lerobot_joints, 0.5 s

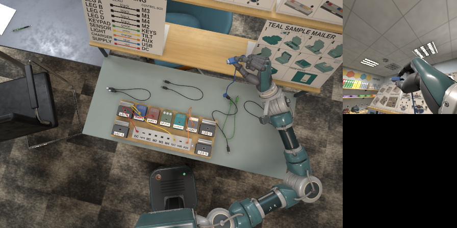R joints 66 77 -51 97 44 25 77, 588 -275 1505, 59 81 -2, 30 -20 93, 0, tips 12 38 124, 17 58 125, 7 45 62, -10 43 56, -22 42 51. Torso joints 848. Base. Camera 338 -41 2155, 16 -1 -99, -12 -99 -1
{"j1.pos": 66.0, "j2.pos": 76.6, "j3.pos": -51.3, "j4.pos": 97.4, "j5.pos": 43.8, "j6.pos": 25.1, "j7.pos": 76.8, "grip.pos": 0, "thumb_x.pos": 12.4, "thumb_y.pos": 38.2, "thumb_z.pos": 123.6, "index_x.pos": 17.3, "index_y.pos": 58.4, "index_z.pos": 125.3, "middle_x.pos": 6.7, "middle_y.pos": 45.2, "middle_z.pos": 62.4, "ring_x.pos": -10.1, "ring_y.pos": 42.7, "ring_z.pos": 55.7, "little_x.pos": -22.0, "little_y.pos": 41.9, "little_z.pos": 51.1, "t1.pos": 848.2, "forward.pos": 0.0, "left.pos": 0.0, "turn_left.pos": 0.0}

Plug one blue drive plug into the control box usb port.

{"j1.pos": 48.0, "j2.pos": 73.0, "j3.pos": -27.2, "j4.pos": 105.6, "j5.pos": 69.2, "j6.pos": -1.2, "j7.pos": 53.4, "grip.pos": 0, "thumb_x.pos": 20.6, "thumb_y.pos": 66.5, "thumb_z.pos": 110.4, "index_x.pos": 21.0, "index_y.pos": 30.5, "index_z.pos": 111.5, "middle_x.pos": 6.7, "middle_y.pos": 45.2, "middle_z.pos": 62.4, "ring_x.pos": -10.6, "ring_y.pos": 42.2, "ring_z.pos": 56.1, "little_x.pos": -21.4, "little_y.pos": 41.0, "little_z.pos": 51.6, "t1.pos": 848.2, "forward.pos": 0.0, "left.pos": 0.0, "turn_left.pos": 0.0}
